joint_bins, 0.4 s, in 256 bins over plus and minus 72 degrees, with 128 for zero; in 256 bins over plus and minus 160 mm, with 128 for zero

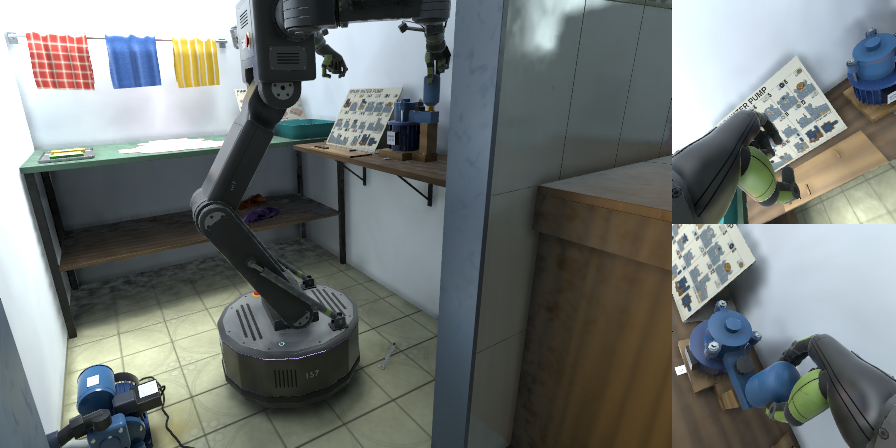R joints 91 27 -87 86 80 -59 17, 568 -28 1043, 0 -1 -100, 72 69 -1, 51, tips 15 11 125, 23 77 126, 6 77 125, -10 41 58, -21 40 52. L joints 56 98 -46 143 69 -72 60, 346 338 1064, 0 0 -100, -99 -15 0, 20, tips 17 -23 106, 17 -71 107, 6 -44 74, -9 -40 66, -22 -39 60. Torso joints 457. Base. Camera -316 -1296 1027, 35 88 -32, 93 -38 -3

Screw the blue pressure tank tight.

132 116 123 135 93 91 219 97 129 131 127 128 126 128 128 126 127 127 129 128 128 128 128 128 128 128 128 128 128 128 53 128 128 128 128 128 128 128 128 128 128 128 128 128 128 128 128 128 128 128
